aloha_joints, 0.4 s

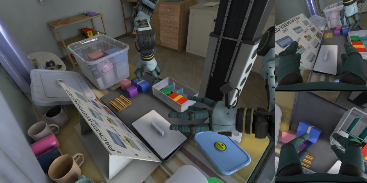R joints 19 36 -57 109 34 -100 -60, 319 -177 95, -10 -18 -98, -45 88 -12, 57, tips 19 -37 131, 19 37 131, -19 37 131, -19 -37 131. L joints -2 -8 25 91 -113 94 157, 431 131 177, 31 -91 -28, -93 -24 -28, 112, tips 19 66 131, 19 -66 131, -19 -66 131, -19 66 131. Torso joints 759. Base. Camera 688 308 513, -40 -66 -63, -79 60 -12
[-0.035, -0.147, 0.436, 1.586, -1.976, 1.648, 2.744, 1.00, 0.019, 0.066, 0.131, 0.019, -0.066, 0.131, -0.019, -0.066, 0.131, -0.019, 0.066, 0.131, 0.323, 0.636, -0.998, 1.900, 0.591, -1.743, -1.048, 0.51, 0.019, -0.037, 0.131, 0.019, 0.037, 0.131, -0.019, 0.037, 0.131, -0.019, -0.037, 0.131, 0.759, 0.000, 0.000, 0.000]

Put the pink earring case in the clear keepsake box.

[-0.035, -0.147, 0.436, 1.586, -1.976, 1.648, 2.744, 1.00, 0.019, 0.066, 0.131, 0.019, -0.066, 0.131, -0.019, -0.066, 0.131, -0.019, 0.066, 0.131, 0.444, 0.644, -1.098, 1.808, 0.599, -1.803, -1.349, 0.52, 0.019, -0.037, 0.131, 0.019, 0.037, 0.131, -0.019, 0.037, 0.131, -0.019, -0.038, 0.131, 0.759, 0.000, 0.000, 0.000]
